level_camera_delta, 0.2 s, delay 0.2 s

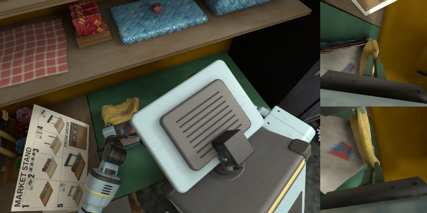R -150 839 458, -40 44 80, -16 -90 41, 8. L -272 841 409, -32 46 83, -15 -89 43, 7. Base. Camera 980, -3 86 52, 100 4 0

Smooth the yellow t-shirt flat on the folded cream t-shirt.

R504507494498500500499 L504507494499500499501 B500500500
